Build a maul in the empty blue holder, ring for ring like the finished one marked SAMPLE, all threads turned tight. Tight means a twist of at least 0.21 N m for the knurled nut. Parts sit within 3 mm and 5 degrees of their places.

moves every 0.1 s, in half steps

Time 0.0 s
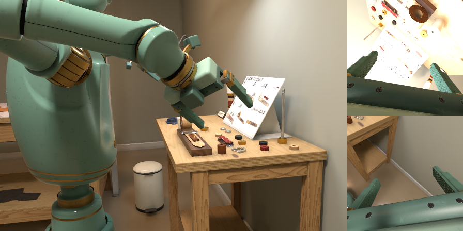C510 R531527396564565542576457451110e428475352 L488512595575566491473542586110e377486612

hold
hold
R504496498498500496500
R510494492494498491500
R516490487490496486500
R524484482486496481500
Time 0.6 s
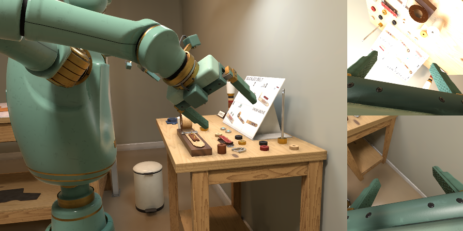C510 R533525394568562540573449455110e429476351 L488512595575566491473542586110e377486612

R530478477481494475500
R534472475477494470500e501516496
R539466471473492465500
R541460467469490460500
R544454467463490454500e502520497
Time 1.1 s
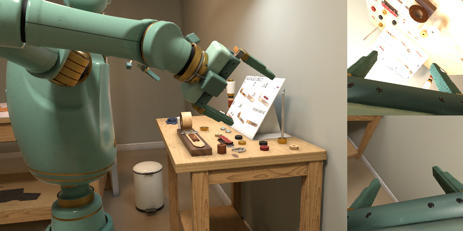C510 R543517386582547532555420476110e429479350 L488512595575566491473542586110e377486612

R543444468458490451500e502522497
R542436470454488447500e505522496
R539430473449486444500e508522496
R536424478442486442500
R529420486437486439500
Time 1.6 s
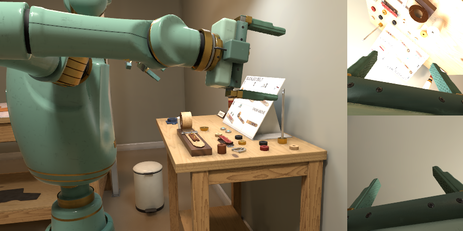C510 R554499380595516528509403523110e431485349 L488512595575566491473542586110e377486612

R522418493434486437500
R515422503430486436500e515532496
R506424513425486436500
R501430524424486434500
R492444533419486434500e523522498
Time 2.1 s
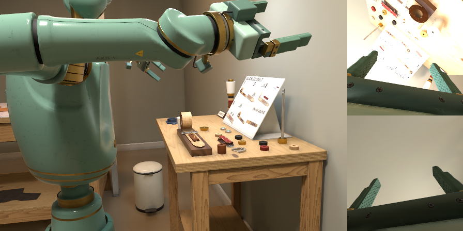C510 R556480383589482542456448573110e435491349 L488512595575566491473542586110e377486612

R488456543416484434500e523524498
R483470547414484435500e527520499
R481488550411482438500e529512500
R480504552410482440500e529508500
R480522547409482442500e529506500
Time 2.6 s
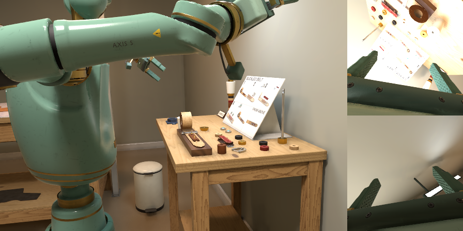C510 R551476396568481571441542569110e442495349 L488512595575566491473542586110e377486612

R482536541410480444500e531504501
R486550529411478450500e528502502
R491560518411478453500e531500504
R496566502412478458500
R499568487414478464500
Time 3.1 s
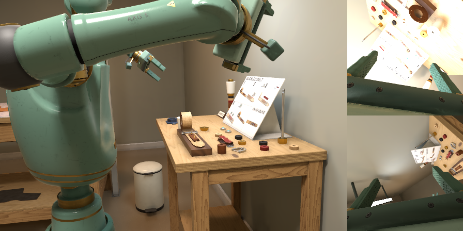C510 R548491400552519583467594500110e449496350 L489512595575566491473542586110e377487612

R502568472415478469500
R505564457419478474500
R505558446421480481500e524488507
R505550436425482486500e521486504
R505540428430484489500e521488504
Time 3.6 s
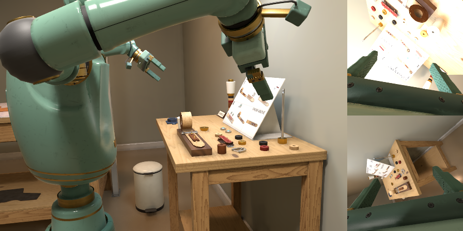C510 R550505389546559566490578438110e455493351 L489512595575566491473542586110e377486612

R503532423434488494500e520492506
R503522420439490498500e511478505 Le501500498
R498514420444492501500e509474504 Le501500498
R496504416446492502500e511478505
R493500413447494503500e510480507
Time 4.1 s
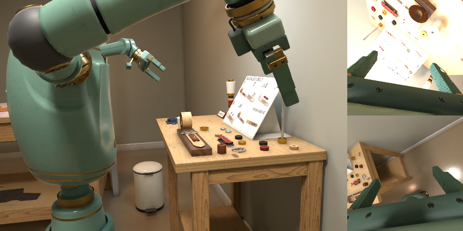C510 R550510368543585530500533406110e458489352 L488512595575566491473542586110e377486612

R491494427456498504500e507482504
R490492440465500505500
R488490449471500507500
R491490456477500506500
R495490465481502504500
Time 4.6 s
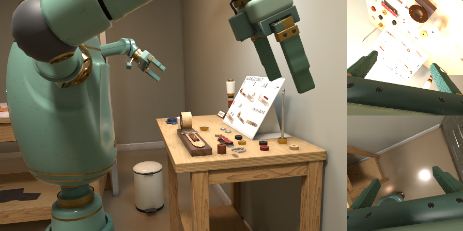C510 R548508353539592506500507400110e460486353 L489512595575566491473542586110e377486612

R493492474483502503500
R495494482489500502500
R497496491494500501500
hold
hold
hold
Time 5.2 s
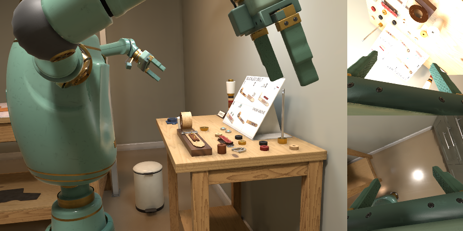C510 R547507350538592500499500400110e460485353 L489512595575566491473542586110e377486612

B501503503
B505510510
B510519521
R503496507 B515530532
B519539541
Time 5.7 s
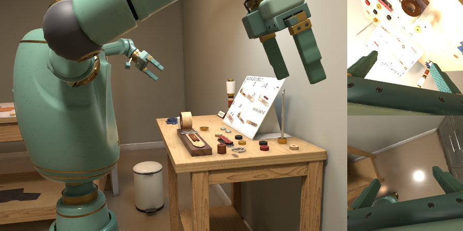C510 R557508365538592502505500400110e470485364 L485512606575566496468542585110e372486617

B522547549
B525554556
B527559562
B528562565
B529563566
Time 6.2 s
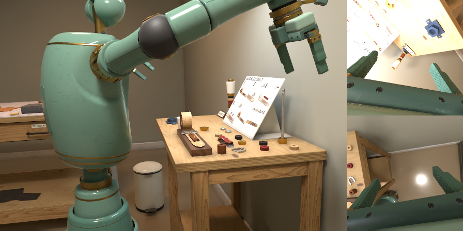C510 R586507428537593510525500403110e501485408 L466512649574566511451542576110e354486637

B529563566
B527561563
B526556559
B524550553
B520543545
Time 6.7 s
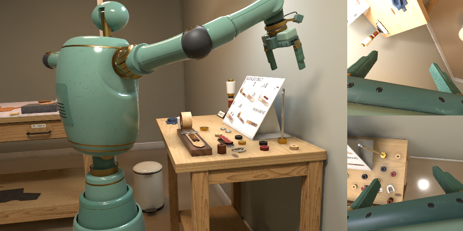C510 R601507494534593516544500410110e524485462 L439512687571566525437543565110e330486652

B516534535
B512524525
B507514515
L502496494
hold
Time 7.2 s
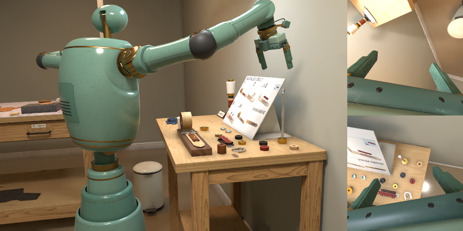C510 R604507527532593520552500415110e528485483 L424512703568566532431543558110e320486657

hold
hold
hold
R502500501500500500483
R506504502500500500460
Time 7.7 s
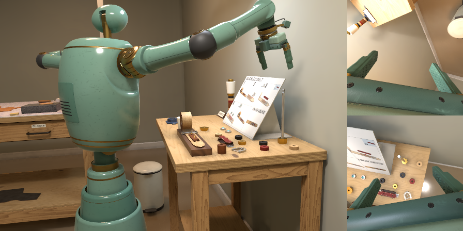C510 R604507526532592520552500415096e528485483 L424512702568566532431542559110e320486657

R512508503500500500460
R516514508500502500466
R527528513
R537544517
R536546514500502500500
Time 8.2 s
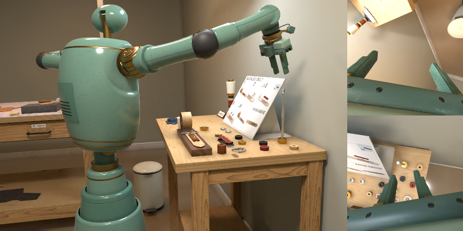C510 R610513529532593520552500414036e531484486 L424512702568566532431542559110e320486657

R527536511
R511518505
R502506501
hold
hold
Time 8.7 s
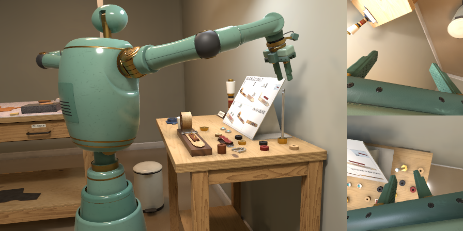C510 R613519530532593519551500414036e533485488 L424512702568566532431542559110e320486657

hold
R500498500
R501500510
R503504528
R504522537
R508544532
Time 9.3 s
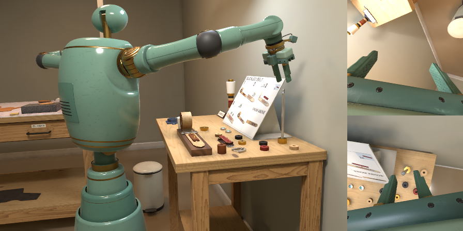C510 R614522536532593519551500414036e534484491 L424512702568566532431542559110e320486657

R508560520498500499500
R508566510
R507562504
R506554502
R504540501
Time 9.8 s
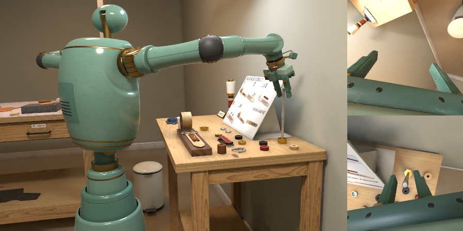C510 R616537538532593519551500414036e536488492 L424512702568566532431542559110e320486657

R502526501
R500512500500500500464
R498502499
hold
hold
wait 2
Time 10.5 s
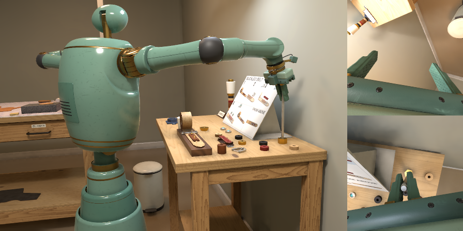C510 R616540538532593519551500414010e536489492 L424512702568566532431542559110e320486657

hold
hold
R500496500
hold
R497494501
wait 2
R500482500 L519496493495504497500
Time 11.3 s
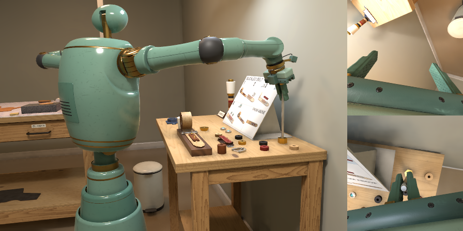C510 R616539538532593518551500414009e536489492 L424512702568566532431543559110e320486657

R497462501500498500500 L542490487489510495500
R483436501501494498500 L573486481483516493500
R463418502501490498500 L594484474477520492500
R435418500503484499500 L605482469472520488500
R413430504502478501500 L603484468468520486500
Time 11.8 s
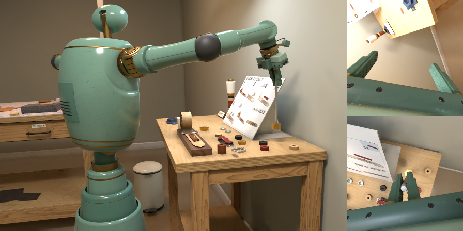C510 R609524538531593521556499417010e532487488 L443509697575565511442557559110e333488676

R401446518502472501500 L597490466467516485500
R401456540502468501500 L590494466467514485500
R406468562502464501500 L582502468467510485500
R412478578502464501500 L573506470465506484500
R418488587501462503500e507482514 L563512470465502484500
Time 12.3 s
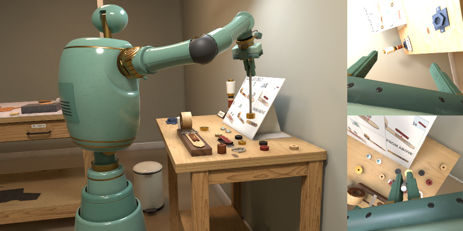C510 R583514552523593530579500439009e528489482 L468508687583552482458581541110e351496692

R422492592499462502500e514474522 L555518472465500484500
R425496597500462500500e517470528 L546526475464496486500
R429500599500462500500 L539532481463494487500
R432500599500462500500 L533538483465492488500
R432502601500464500500 L528542487465490488500
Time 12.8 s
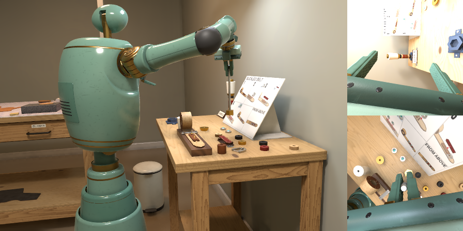C510 R564514576512593535595500468009e533481490 L480516682589535471467594511110e358502695

R432504601500464500500 L524548490466488489500
R432506601500462500500 L519552493465486491500
R435506601502462501500 L512556496464484493500
R435506601501462503500e524472583 L508558498466482494500
R433504600500462500500e520474588 L503562499467482495500
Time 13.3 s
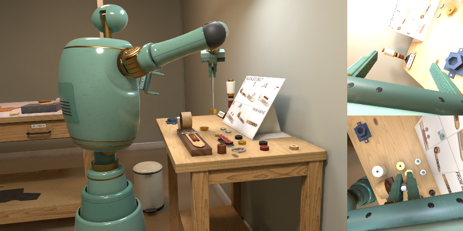C510 R548516602499593537600501501009e540475508 L484531680595519476475594476110e360511695

R433504600500462500500e516478598 L497568501467480495500
R433506600500464500500e512484597 L490576501468478498500
R433506600500466500500e506486603 L486580500469478499500
R434508598501468498500 L479584498469478499500
R434512598502468501500 L475588498468476500500
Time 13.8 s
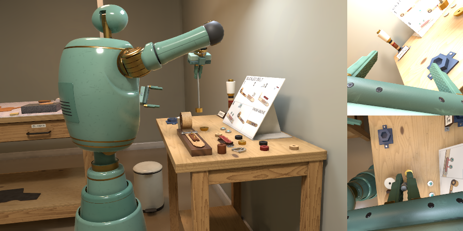C510 R531518628489593535595500531009e543471534 L481551681599512490484583447110e356529686

R434512598502470501500 L471590497470474502500
R433516597500474500500 L468594498470474502500
R433516597501476498500 L465596498469476503500
R432518594503478499500 L463598497471476504500
R433522593502482501500 L462598496472474505500
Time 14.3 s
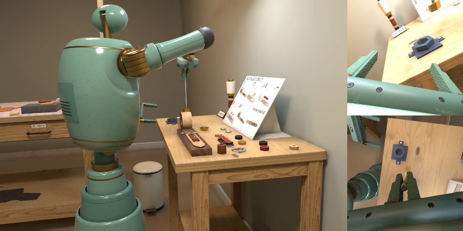C510 R515522652481593532586500551009e537473561 L472576680599515509497565424110e349549664

R433526593502486501500 L458600494472474505500
R434530588501490498500 L456602494472474505500e495546396
R438532581501494498500 L456604494472474505500e502538400
R452524561 L456600494472474505500e509532407
R468516541 L457596495474474507500e514526418
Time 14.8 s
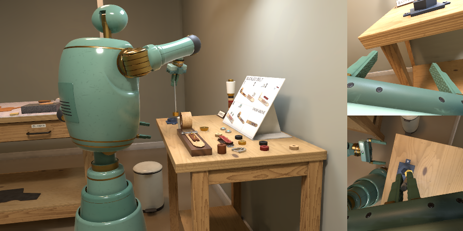C510 R500530672479593530582500557009e525478583 L461602679594524526514544411110e349561638

R485508519 L466576494479480506500e514518440
R494502506 L477550494486488503500e512510460
L487526498493494503500e507504483
Le501500496
L500500500500498500500
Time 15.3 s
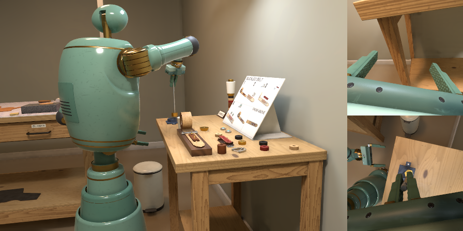C510 R499531674479593531582500557009e523479586 L457612678591528531520537409110e351564628

hold
hold
hold
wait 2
L497498501
hold
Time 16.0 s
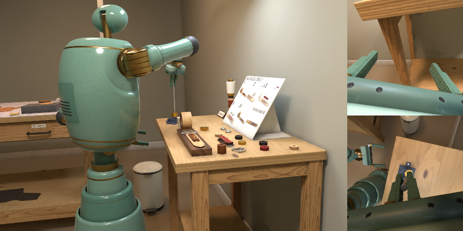C510 R499531674479593531582500557009e523479586 L457612679590528532521537409110e352564627

hold
L500498500
hold
R497498498
R494500494
R494500491500498500500
R492500490
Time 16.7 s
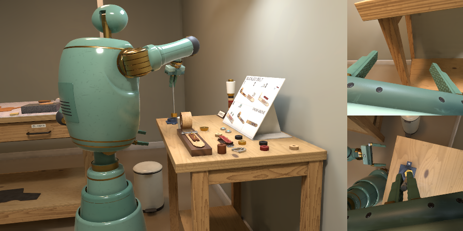C510 R498531673479593531582500557009e523479585 L457612679590528532521537409110e352564627

R492500490500498500500
R492500490500498500500
R492500490
R491502492500498500500
R494506494
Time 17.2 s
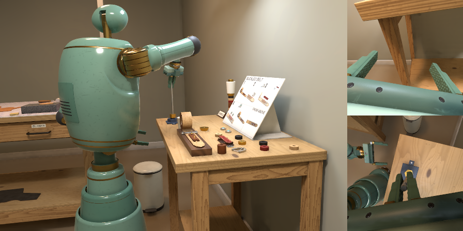C510 R496532671478593530581500558009e524479584 L457612679590528532521537409110e352564627

R498508496
R501510498
R500510500
R500510500
R498508499
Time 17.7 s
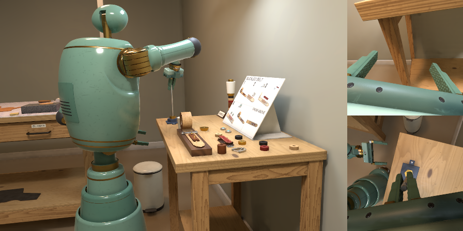C510 R496535671478593530581500558009e525481584 L457612679590528532521537409110e352564627

R499508497
R501510498
R500510500
R500510500
R498508499
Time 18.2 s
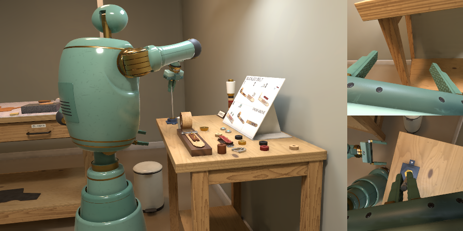C510 R496538671478593530581500558009e525482584 L457612679590528532521537409110e352564627

R500498500
R500498500
hold
hold
hold
hold
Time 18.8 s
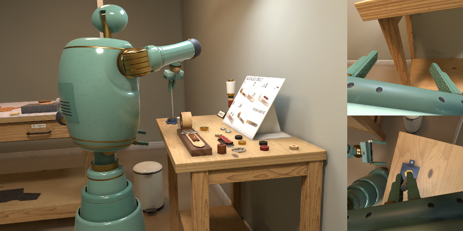C510 R496538671478593530581500558009e525482584 L457612679590528532521537409110e352564627

R500496500500500500526 L494514498497498501500
L487532494495496504500
R498496499 L476556489488492507500
R498494499 L469578482484488509500
R502482497 L463590476482486512500
